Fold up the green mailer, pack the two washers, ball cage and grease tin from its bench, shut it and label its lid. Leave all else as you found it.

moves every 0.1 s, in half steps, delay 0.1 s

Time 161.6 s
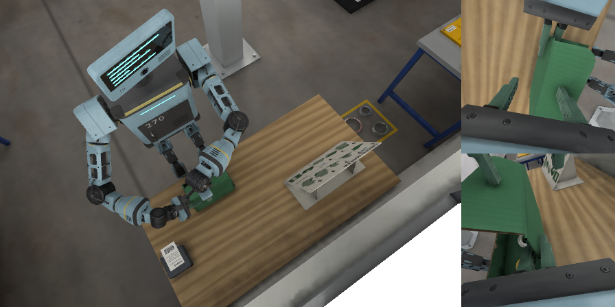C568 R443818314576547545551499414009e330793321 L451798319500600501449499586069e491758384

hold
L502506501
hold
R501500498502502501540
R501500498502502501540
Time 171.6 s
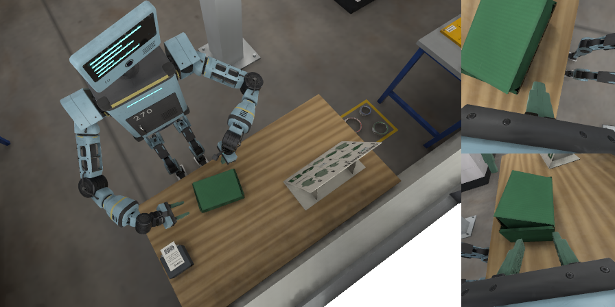C568 R424824306571557540549500413050e321789328 L469822364473595485451500587000e509771446

R488538471469512504500
R478572440438524505500
R468570428431528506500
R464552427431528506500e450492505
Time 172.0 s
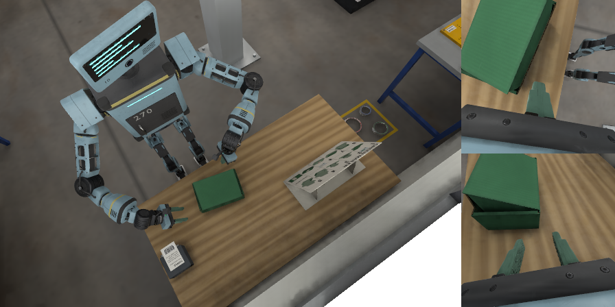C568 R421834298572568514539476411050e316790329 L468822364473595485451500587000e509771446

R463532437438524505500e455490503
R465514447445518505500e465504511
R465508452452518504500
R463496455452518504500e475542539
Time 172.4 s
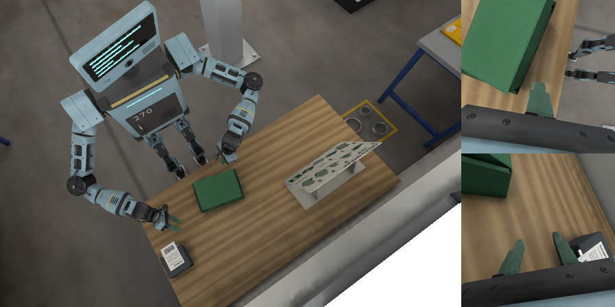C568 R413841284568567471527440425050e306789331 L468822364473595485451500587000e509771446

R457488457450520505500e478564558
R454482459448522504500e484576573
R446472462444522504500e492586591
R437460464438524505500e504592611
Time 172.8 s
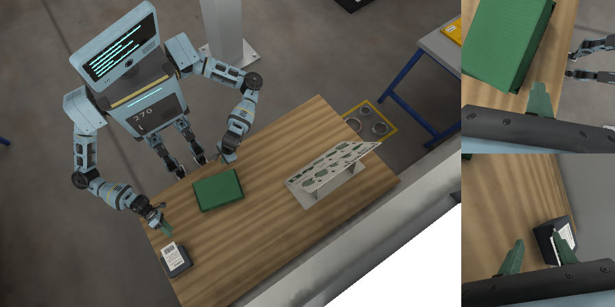C568 R403837275559552438520416449050e302801342 L468822364473595485451500587000e509771446

R447468476452522506500e511570594
R472488489e510534549
R493498496e506510514
hold
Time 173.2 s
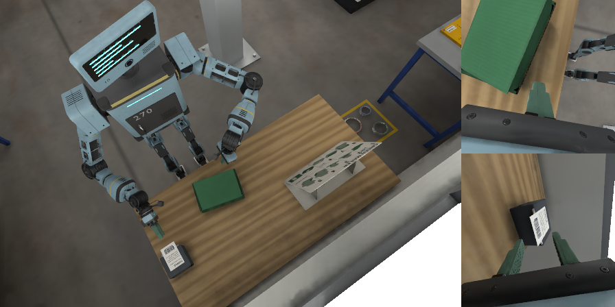C568 R395832271550534421518406471050e303815359 L468822364473595485451500587000e509771446

hold
hold
R498500499
hold
R498500499
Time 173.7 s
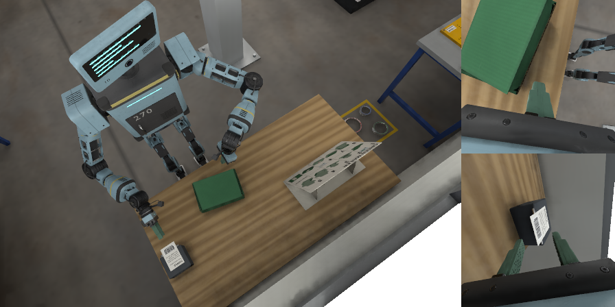C568 R395832271550534420518406471050e303815359 L468822364473595485451500587000e509771446

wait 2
R501502498
R510508485
R521512470
R523514465498498499500
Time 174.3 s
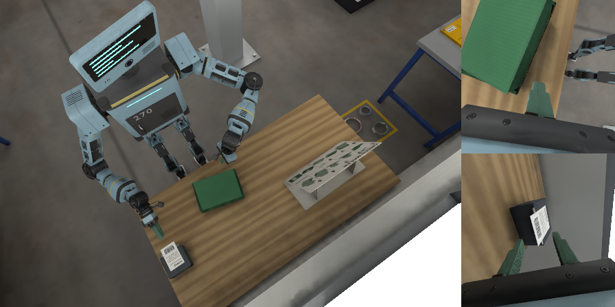C568 R395833270550534420518406471050e304815359 L468822364473595485451500587000e509771446

R523516465
R519514469
R515510476
R509506487
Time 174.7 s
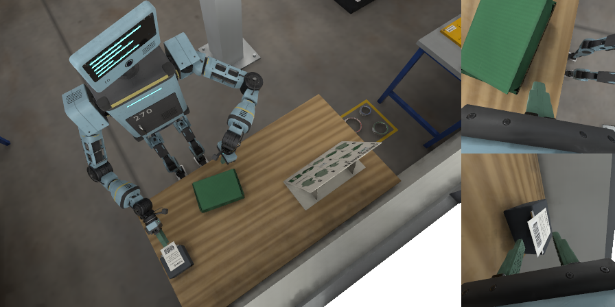C568 R401836262551534421518406472050e313814354 L468822364473595485451500587000e509771446

hold
hold
hold
R498500499500500500460
R500500500500500500460
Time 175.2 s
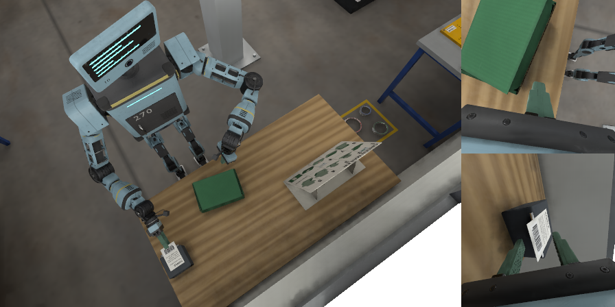C568 R401837260551534421518406472050e313814354 L468822364473595485451500587000e509771446

R500500500500500500460
R500500500500500500471
hold
hold
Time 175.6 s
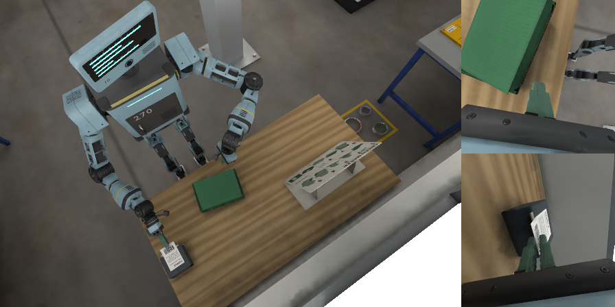C568 R401836260551533420518406472000e313814353 L468822364473595485451500587000e509771446

R500500500 L517500489
R501488498 L547500468
R503474495 L567500454
R505460491 L573500453
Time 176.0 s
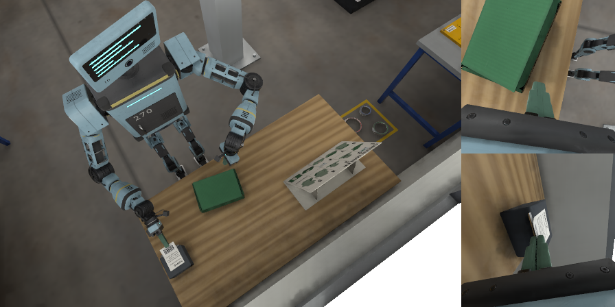C568 R401835260551533421518406472000e313813353 L473822361473595485451500587000e509771444

R508454486 L556500464
R511448483 L526500482
R513446480
R513446480
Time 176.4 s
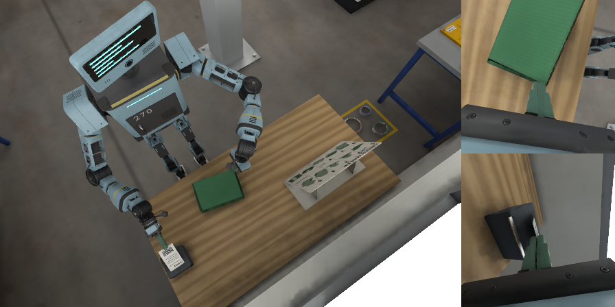C568 R403825257551534421518406472000e313810348 L484822353473595485451500587000e507770438

R509442487
R502436496
R510450528
R529478572500502500500
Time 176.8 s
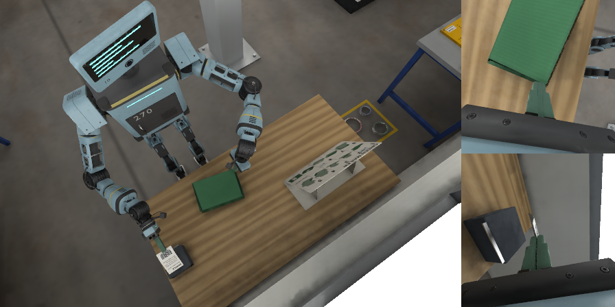C568 R405812255551534421518406472000e313805342 L484822353473595485451500587000e507770439

R545500603
R550502611500502500500 L502500501
R550504611500504500500
R548504610
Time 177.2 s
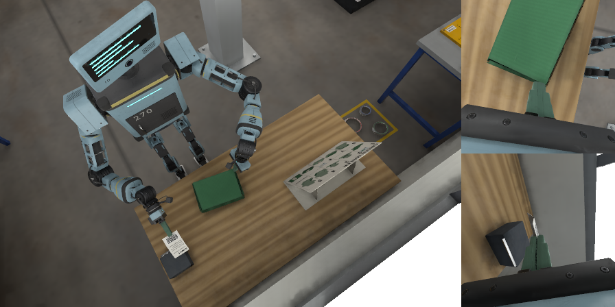C568 R415810278549534420518406471000e319814352 L484822353473595485451500587000e507770439

R548504610
R548504610498502499500
R550504611
R550504611500502500500
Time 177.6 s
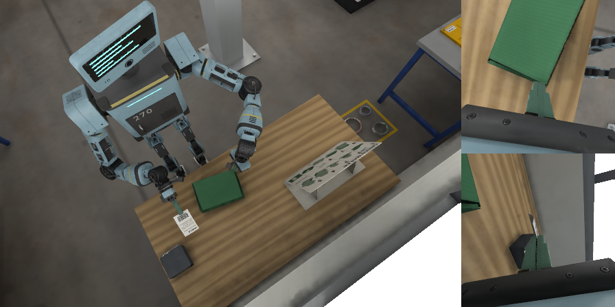C568 R424811299548534419517406471000e326819361 L484822353473595485451500587000e507770439

R548504610500504500500
R548504610
R551504609500502500500
R551506609
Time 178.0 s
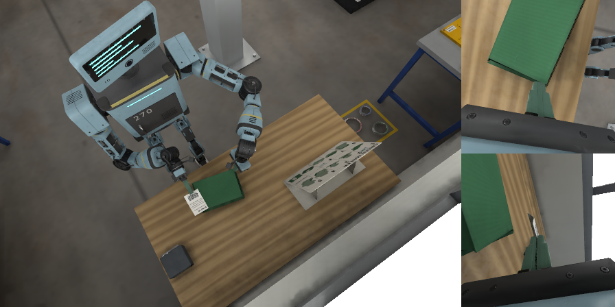C568 R435812324547533418517406471000e338824375 L484822353473595485451500587000e507770439

R537502583
R515502540
hold
R501502498
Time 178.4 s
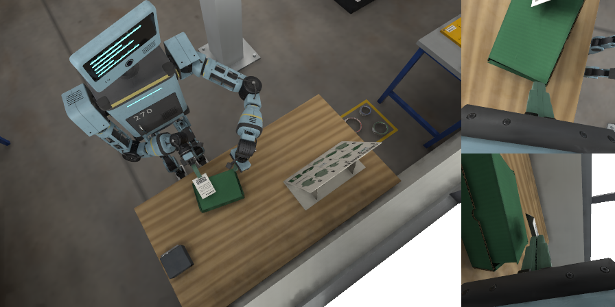C568 R443813341546533418517406471000e346825385 L485822353473595485451500587000e507770439

R501500498
hold
L496500500500502500500
L478504490503510495500
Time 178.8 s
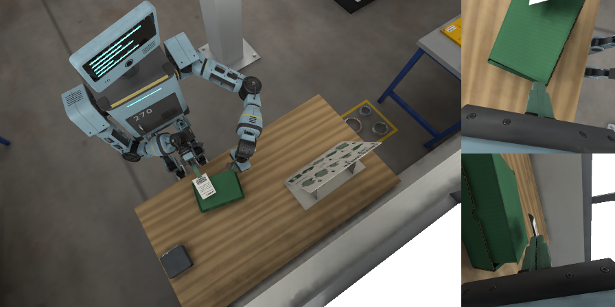C568 R443813341546534418517406471000e346825385 L484822353473595485451500587000e507770439

L459506480506520489500
L450506475505524487500
L453510477504522488500
L472522489504514493500
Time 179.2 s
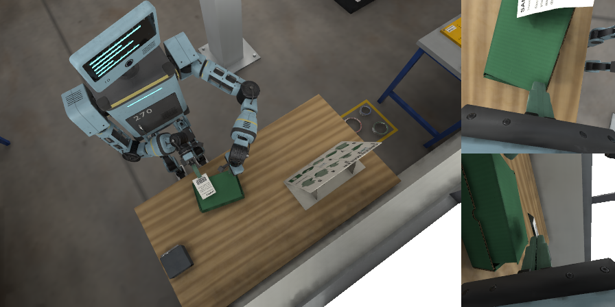C568 R443813341546534418517406471000e346825385 L477823350478597491462500593000e504770431

L490532502
L496532507
L498530508e501506507
L499530506
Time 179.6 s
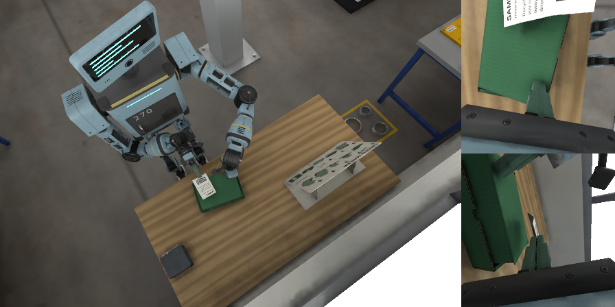C568 R443813341546534418517406471000e346825385 L473829349481598494468500595000e502773428

L500528504
L501528503
L501524503
L500522500
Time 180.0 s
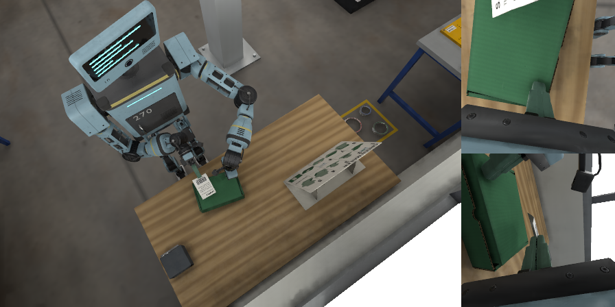C568 R443813341546534418517406471000e346825385 L473835350480598494468500595000e501774429

L500522500
hold
L500504500
hold
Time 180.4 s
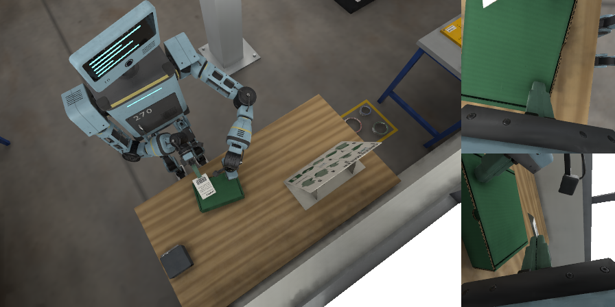C568 R443813341546534418517406471000e346825385 L473839350480598494468500595000e501776429

hold
L500504500
L500508500
hold
Re502498492
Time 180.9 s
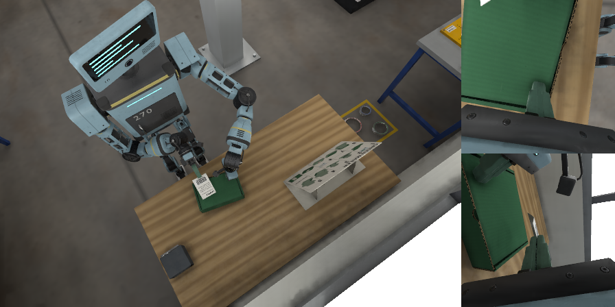C568 R443813341546534418517406471000e346825385 L473839350481598493468500595000e501777429

Re502494471
Re501490451
R500500500e503486443
Re505482444
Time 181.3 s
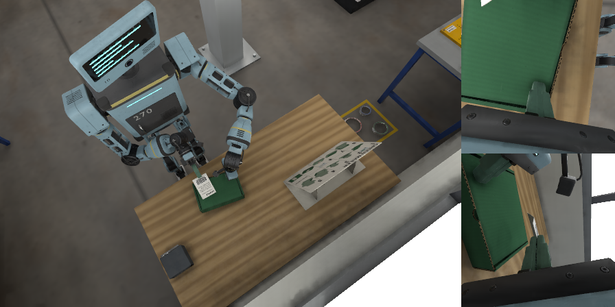C568 R443813341546534418517406471000e346824379 L473839350481598494468500595000e501777429

R504500497500502500500e509480453 L501496498
R515500492502506501500e525484479 L501480498
R525500491502510501500e538488502 L508464498
R530500491500512500500 L530464491498500504500
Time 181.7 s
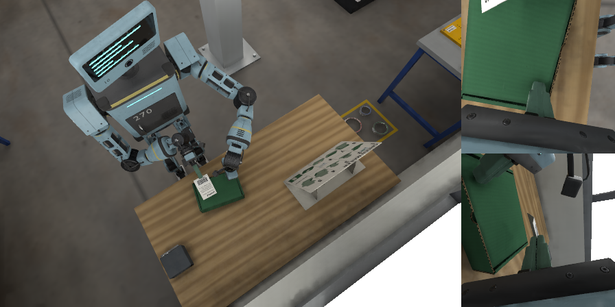C568 R445813340543534417516406470000e348820370 L473837350481598493468500595000e501776429

R528500490500512500500 L549470485
R526500489502512501500 L558472481500500504500
R526498489501512498500 L557472478499500506500
R528500490501512498500e542480498 L556472480497500505500
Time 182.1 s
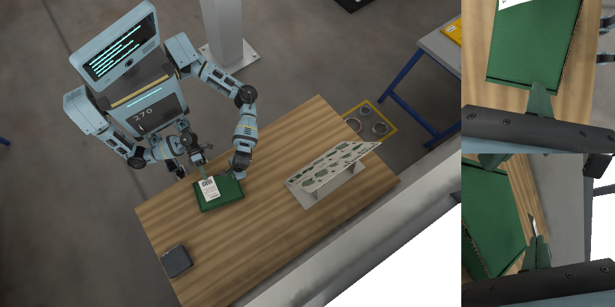C568 R451813337535534413513406468000e358817373 L484830346478597493468500595000e502772428

R524500493502510501500 L551476484
R514498496 L529488493
R503500499500502500500 L508496498
L498500499500500500500
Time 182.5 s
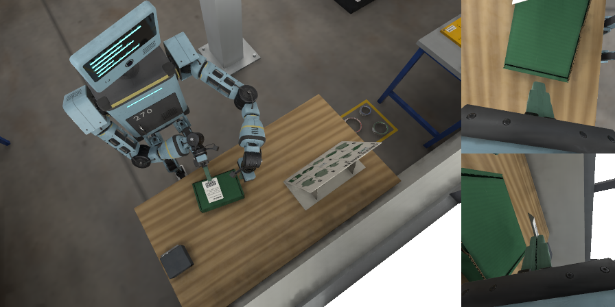C568 R455813336530535411511406467000e365814373 L492826343476597492468500595000e502769426

R500500500
R501506498 L500500500
R503526495
R501542498500502500500
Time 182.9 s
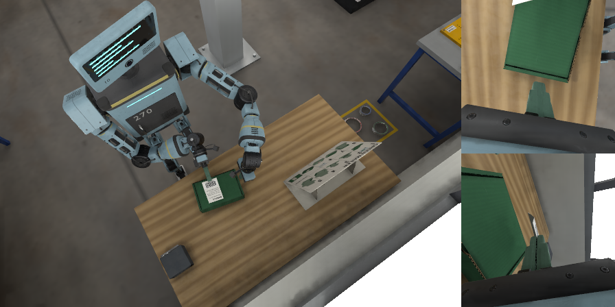C568 R455815335530535411511406467000e365814373 L492825343476597492468500595000e502769426

R496544512
R494540524
R492538523
R495536518e492502498
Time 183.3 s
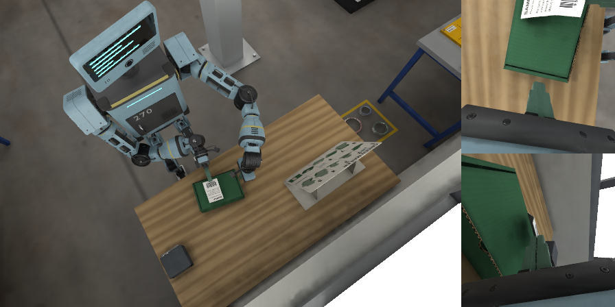C568 R455823339529534411510406467000e363816376 L492826343476597492468500595000e502769426

R496534512e494500494
R496532507
R498530508
R500524504
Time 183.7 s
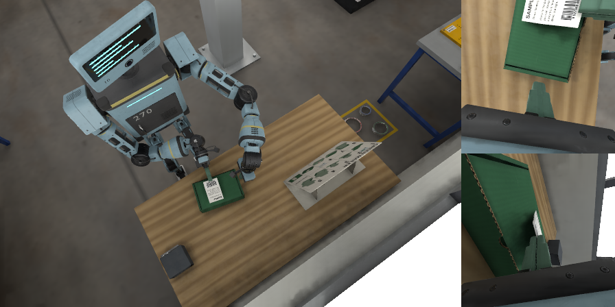C568 R454831341529534411510406467000e362817376 L492826343476597492468500595000e502769426

R499520502
R500516500
R500508500
hold
